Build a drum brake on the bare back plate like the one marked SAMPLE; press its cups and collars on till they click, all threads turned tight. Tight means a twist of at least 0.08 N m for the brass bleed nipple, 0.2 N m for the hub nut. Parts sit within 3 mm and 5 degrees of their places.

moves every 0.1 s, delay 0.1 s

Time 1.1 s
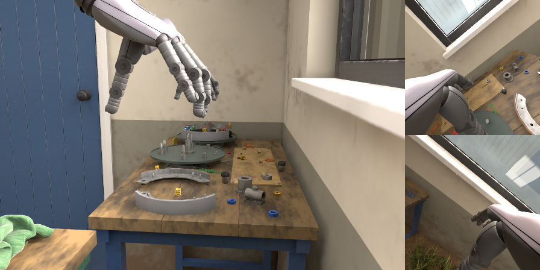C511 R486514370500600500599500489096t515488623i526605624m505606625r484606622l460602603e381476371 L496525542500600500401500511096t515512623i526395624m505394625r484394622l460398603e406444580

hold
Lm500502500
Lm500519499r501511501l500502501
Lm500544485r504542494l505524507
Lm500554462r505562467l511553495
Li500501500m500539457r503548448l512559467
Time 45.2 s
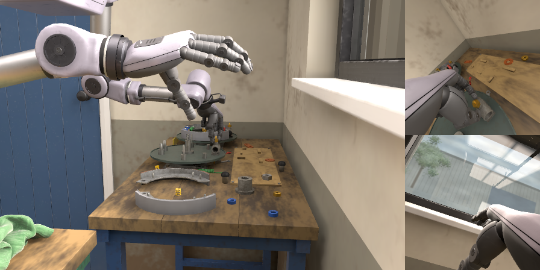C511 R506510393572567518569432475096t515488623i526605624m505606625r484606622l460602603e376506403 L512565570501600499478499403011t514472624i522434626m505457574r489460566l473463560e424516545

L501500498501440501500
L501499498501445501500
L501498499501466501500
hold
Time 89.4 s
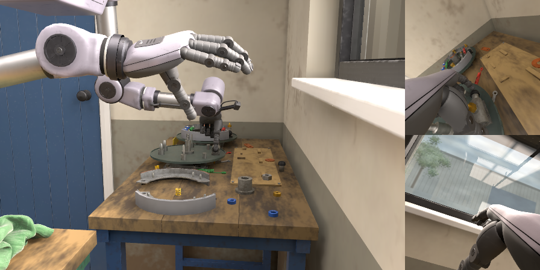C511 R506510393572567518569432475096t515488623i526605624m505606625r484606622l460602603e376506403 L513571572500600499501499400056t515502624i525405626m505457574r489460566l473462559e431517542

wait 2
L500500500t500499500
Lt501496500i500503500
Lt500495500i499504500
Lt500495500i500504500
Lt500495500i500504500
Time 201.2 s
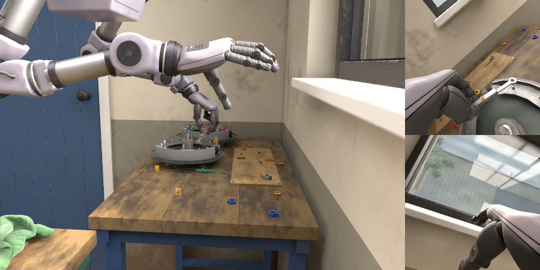C511 R523510428572567518569432475096t515488623i526605624m505606625r484606622l460602603e393506438 L502561576500600499402500518007t515463624i521441625m505442625r488457556l472460551e400493592

L498507501
hold
hold
hold
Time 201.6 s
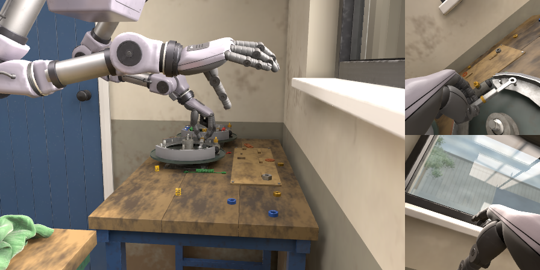C511 R523510428572567518569432475096t515488623i526605624m505606625r484606622l460602603e393506438 L501564577500600500401500511007t515463624i521441625m505442625r488457556l472460551e399494589

L500502500
L500504501499501501500
L500505501
L500504501
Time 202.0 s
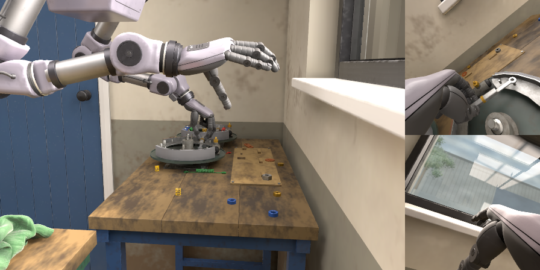C511 R523510428572567518569432475096t515488623i526605624m505606625r484606622l460602603e393506438 L501565577500600500401500511007t515463624i521442625m505442625r488457556l472460551e400495589

L500505500
L500505500
L500505500
L500505500
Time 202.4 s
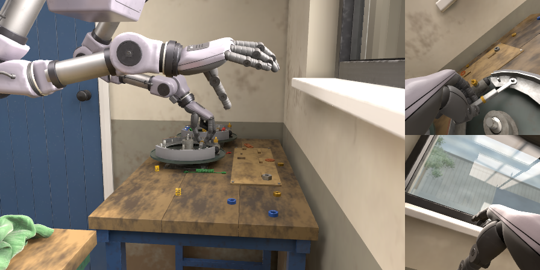C511 R523510428572567518569432475096t515488623i526605624m505606625r484606622l460602603e393506438 L501567577499600499401499511007t515463624i521442625m505442625r488457556l472460551e400495588

L500505500
L500504500
hold
L500501500
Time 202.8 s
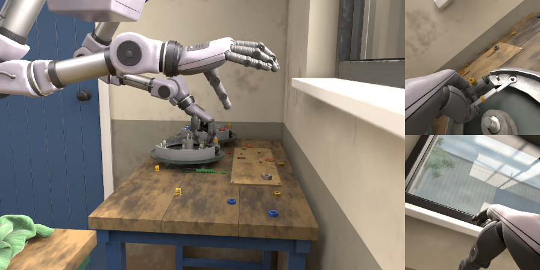C511 R523510428572567518569432475096t515488623i526605624m505606625r484606622l460602603e393506438 L501569577499600499401499511007t515463624i521442625m505442625r488457556l472460551e401496587

hold
hold
Lt502486495i499508497m500508497
Lt501495499i500503499m500503499
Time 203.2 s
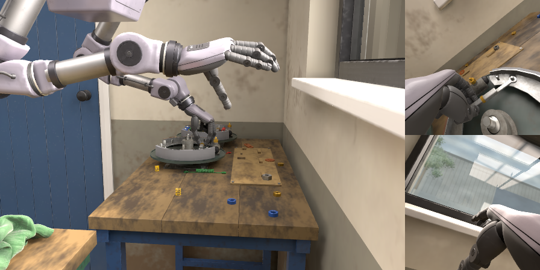C511 R523510428572567518569432475096t515488623i526605624m505606625r484606622l460602603e393506438 L501569577499600499401499511007t515463624i521442625m505442625r488457556l472460551e401496587

Lt500501500i500499500m500499500
hold
Li500499500m500499500
Lt500500499i500499500m500499500
Lt500502500i500497500m500497500
Lt500503500i500497500m500496500
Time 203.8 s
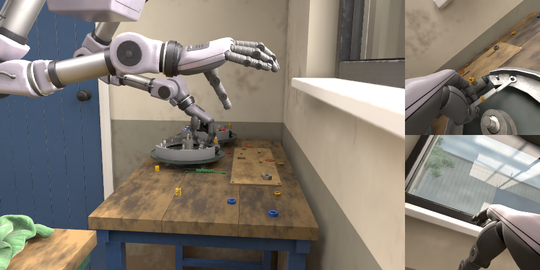C511 R523510428572567518569432475096t515488623i526605624m505606625r484606622l460602603e393506438 L501569577499600499401499511012t515466624i522439625m505440625r488457556l472460551e401496587

Lt500503500m500498500r500500501l500500501
Lm500499500r500501505l500501504
Lt500502500r500503506l500501504
Li500499500r500502507l500501504
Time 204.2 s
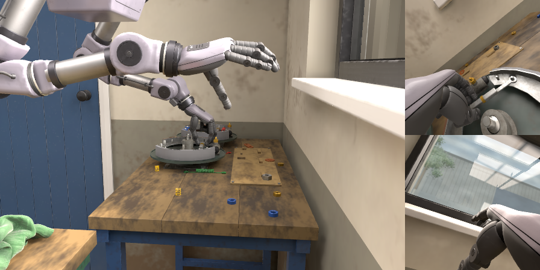C511 R523510428572567518569432475096t515488623i526605624m505606625r484606622l460602603e393506438 L501569577499600499401499511018t515469624i522437625m505437625r488459560l472461554e401496587

Lr500501505l500501504
Ll500501504
L500498500r500500502l500501503
L500489500
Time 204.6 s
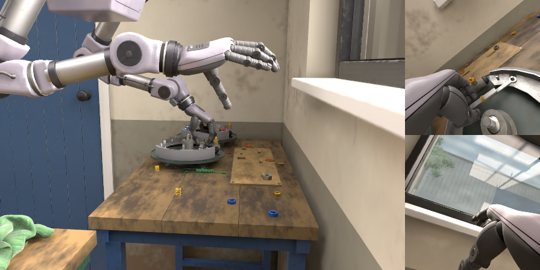C511 R523510428572567518569432475096t515488623i526605624m505606625r484606622l460602603e393506438 L501569577499600499401499511019t514470624i522436625m505437625r489460565l473462559e401496587

L500478500
L500473500
L500474500
L500484500
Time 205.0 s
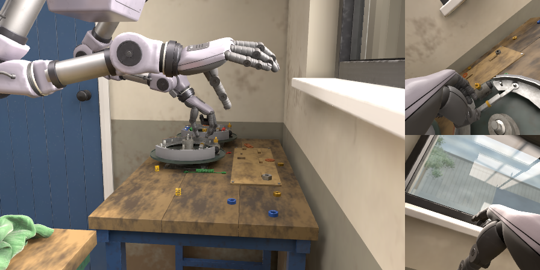C511 R523510428572567518569432475096t515488623i526605624m505606625r484606622l460602603e393506438 L501559577499600499401499511019t514470624i522436625m505437625r489460566l473462559e400492593

L500494500
hold
hold
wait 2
L500500501
